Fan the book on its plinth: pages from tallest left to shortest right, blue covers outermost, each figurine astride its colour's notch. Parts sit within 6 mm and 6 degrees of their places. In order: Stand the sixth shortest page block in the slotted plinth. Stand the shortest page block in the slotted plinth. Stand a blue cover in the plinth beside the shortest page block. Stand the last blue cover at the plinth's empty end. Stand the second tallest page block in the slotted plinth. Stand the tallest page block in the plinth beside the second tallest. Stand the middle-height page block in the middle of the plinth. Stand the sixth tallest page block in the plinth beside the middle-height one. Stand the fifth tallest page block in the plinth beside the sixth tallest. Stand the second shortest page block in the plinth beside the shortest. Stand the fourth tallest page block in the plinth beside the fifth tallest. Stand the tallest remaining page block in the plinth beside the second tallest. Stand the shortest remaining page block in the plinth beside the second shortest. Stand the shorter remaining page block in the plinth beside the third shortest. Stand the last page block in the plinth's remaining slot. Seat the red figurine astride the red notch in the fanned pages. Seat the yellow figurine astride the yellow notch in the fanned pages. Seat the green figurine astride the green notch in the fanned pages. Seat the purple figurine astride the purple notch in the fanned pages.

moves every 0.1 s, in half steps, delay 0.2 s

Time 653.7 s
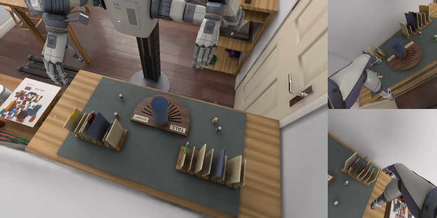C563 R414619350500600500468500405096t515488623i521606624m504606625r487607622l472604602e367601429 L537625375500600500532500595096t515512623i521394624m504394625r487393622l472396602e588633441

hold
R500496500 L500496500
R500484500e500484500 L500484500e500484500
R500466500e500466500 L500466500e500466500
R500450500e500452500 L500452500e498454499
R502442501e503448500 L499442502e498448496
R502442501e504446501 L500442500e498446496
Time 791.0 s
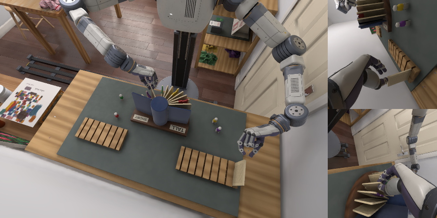C563 R484667365519591462594495534000t514540625i523555625m506555625r490543556l478541551e401609433 L585666283470550419594501465015t515468625i524438626m506438625r490460566l479461560e641633389

hold
hold
hold
hold
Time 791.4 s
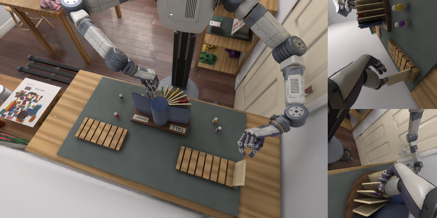C563 R485667363517593468594495534000t514540625i523555625m506555625r490543556l478541551e404607428 L585666282470551419594501465015t515468625i524438626m506438625r490460566l479461560e641633389

hold
hold
R499506502498500499500 L494512482499500502500
R499512502494500498500 L489524464499500504500
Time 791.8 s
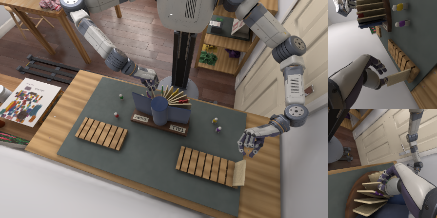C563 R485667363517593468594495534000t514540625i523555625m506555625r490543556l478541551e404607428 L585666282470551419594501465015t515468625i524438626m506438625r490460566l479461560e641633389

R500516500 L487528460
R500512497 L490520468
R500506500 L496508483
L498502496
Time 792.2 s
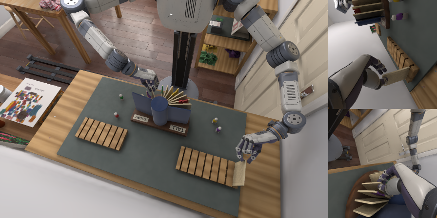C563 R485669363518592466594494534000t514540625i523555625m506555625r490543556l478541551e403608429 L583670276468550419594503465015t515468625i524438626m506438625r490460566l479461560e635636384

hold
R500500500t501513495i499494498m500494497 Lt500494500i500506500m500505500
Rt500505498i500498499m500498499
Rt500499500i500501500m500501500 Lt500494500i500506500m500505500
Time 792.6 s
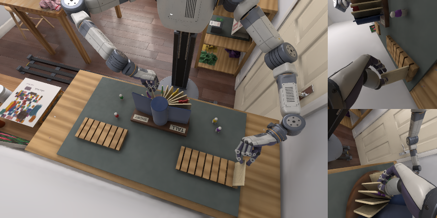C563 R485670363518592466594495534000t514540625i523555625m506555625r490543556l478541551e404609429 L582671275469550419594502465015t515468625i524438626m506438625r490460566l479461560e632637383

Rt500497500i500503500m500503500 Lt500494500i500507500m500505500
Rt500495500i500505500m500505500 Lt500494500m500505500
Rt500493500i500506500m500506500r500498503l500499501 Lt500499500i500502499m500506500
Rt501495500i500503500m500503500r500498506l501498505 Lt501493498i499506498m500502499
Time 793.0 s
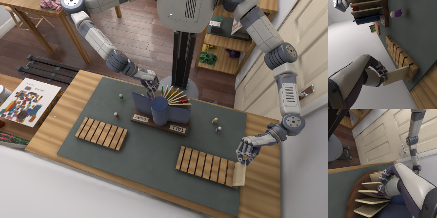C563 R485670363518592466594494534005t514537625i524557625m506557625r490543556l478541551e404609429 L582671275469550419594502465002t515462625i524445627m506444626r490460566l479461560e632637383

Rt501498500r500500505l500499504 Lt501485495i498508497m500504497r500500498l500499498
Rr500500503 Lt502478491i497511496m500506495r500500497l501500497
Rr500500502l500500502 Lt502478491m499507495l501500497
R500498500r500500502 L500498500m499508496r500500497l501500497
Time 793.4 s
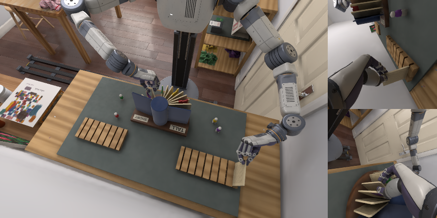C563 R485670363518592466594494534014t515532625i524561625m506561625r490541561l478540555e404609429 L582671275469550419594502465001t515461625i524446626m506446626r490460565l479461559e632637383

R497492503r500500502 L500492500t502480492i497512495r500500497
R496482507r500500502l501500502 L500482500l500500498
R494466513r500500502 L500470500r500500497l500500498
R489454517t500499500i500501500m500501500 L500460503
